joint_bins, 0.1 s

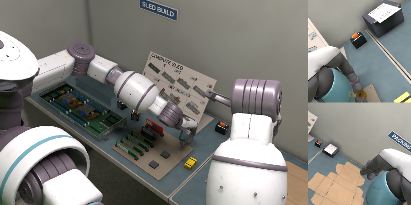R joints 2 81 62 119 90 -103 21, 429 -545 531, 0 0 -100, 100 0 0, 119, tips 21 -14 152, 30 130 154, 6 130 155. L joints 101 12 -109 88 47 -67 92, 749 -138 51, -1 1 -100, -100 -1 1, 6, tips 21 -40 154, 23 -78 155, 9 -55 83. Torso joints 528. Base. Camera -206 -756 1133, 60 52 -60, 67 -75 2

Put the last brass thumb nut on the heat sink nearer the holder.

128 128 128 128 128 128 128 255 128 128 128 128 128 128 128 128 128 130 130 129 131 129 126 128 0 128 128 128 128 128 128 128 128 128 128 128 128 128
